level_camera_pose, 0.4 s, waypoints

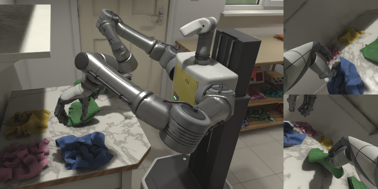R -201 566 961, -32 94 -11, -89 -34 -29, 0, tips 18 48 131, 25 63 135, 7 65 134, -11 60 131. L -216 513 732, 0 100 0, 99 0 14, 39, tips 14 -23 134, 25 -78 135, 7 -78 135, -12 -79 132. Base. Camera 1457, 2 49 87, 100 -5 0
R450642490468594489411466471000t500500500i500500500m500500500r500500500 L446628433500600500599500514039t500500500i500500500m500500500r500500500 B500500500

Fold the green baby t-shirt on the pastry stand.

R447638489468594490410466471000t501513494i498489496m500497499 Lm500501500 B501500500
